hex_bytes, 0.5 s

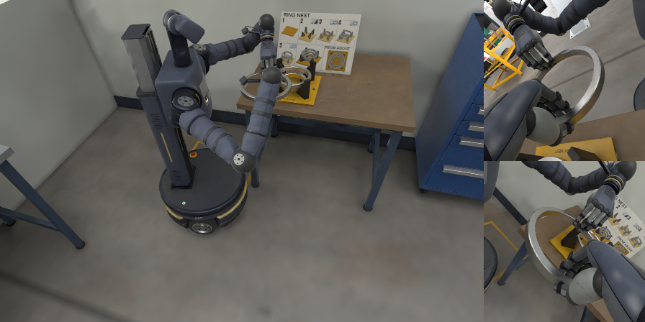R 45 739 1069, -1 99 13, 2 -13 99, 9, tips 16 35 124, 21 59 126, 4 60 126, -12 64 121, -28 55 109. L 50 739 1285, -1 99 -14, 3 14 99, 9, tips 14 -34 124, 22 -58 127, 3 -59 126, -12 -63 121, -27 -53 109. Base. Camera 1624, -6 72 69, 100 8 0

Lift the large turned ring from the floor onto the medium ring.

803805804800800800FFF800800800800800800800800800800800800800800800800800800800800800FFF80080080080080080080080080080080080080080080089D800813
